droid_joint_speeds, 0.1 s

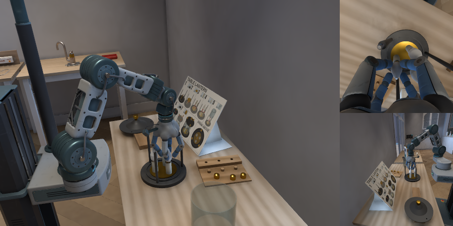R joints 77 -107 21 108 0 51 -41, 420 28 121, 0 0 -100, 31 95 0, 33, tips 0 -26 157, 26 0 158, 0 26 158, -26 0 158. Torso joints 591. Base. Camera 307 -974 785, 12 90 -43, 99 -15 -5

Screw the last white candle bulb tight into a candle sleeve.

[-0.23, 0.22, -0.07, 0.11, -0.01, 0.00, -2.07, 0.80, 0.000, 0.000, 0.000, 0.000, 0.000, 0.000, 0.000, 0.000, 0.000, 0.000, 0.000, 0.000, 0.000, 0.000, 0.000, 0.00]
